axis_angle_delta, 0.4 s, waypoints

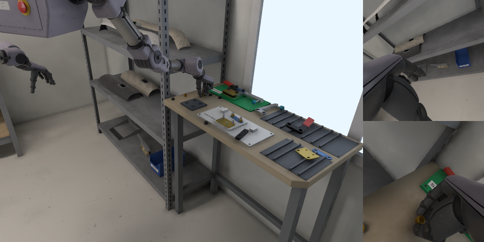R 637 -358 7, 0 0 -100, 96 -27 0, 14, tips 15 31 125, 22 60 126, 5 60 126, -11 41 66, -27 38 60. L 180 300 116, 0 0 -100, -100 0 0, 96, tips 15 12 123, 26 -105 124, 5 -106 125, -16 -106 122, -40 -102 103. Base. Camera -698 -819 628, 80 35 -49, 40 -92 0

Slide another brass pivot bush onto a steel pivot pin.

right gripper: 0.0; thumb: 0.0 0.5 0.0; index: -0.1 -0.5 0.0; middle: 0.0 -0.8 0.0; ring: 0.0 0.0 0.0; little: 0.0 0.0 0.0
